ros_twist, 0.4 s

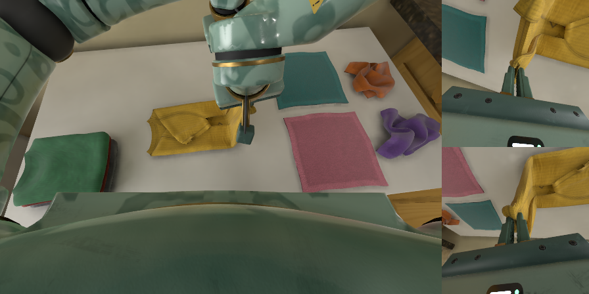R 383 -63 969, 37 -15 -92, -13 97 -21, 7. L 508 -44 973, 18 -18 -97, -13 97 -21, 6. Base. Head 0 69. Camera 146 -4 1289, 36 0 -93, 0 -100 0

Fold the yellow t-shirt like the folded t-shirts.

right_twist: {linear: {x: 0.000, y: 0.002, z: 0.001}, angular: {x: 0.00, y: 0.00, z: 0.00}}
right_gripper: {position: 0.005}
left_twist: {linear: {x: 0.000, y: 0.001, z: 0.000}, angular: {x: 0.00, y: 0.00, z: 0.00}}
left_gripper: {position: 0.005}
cmd_vel: {linear: {x: -0.031, y: 0.189}, angular: {z: 0.001}}
head: {pan: 0.00, tilt: 0.00}
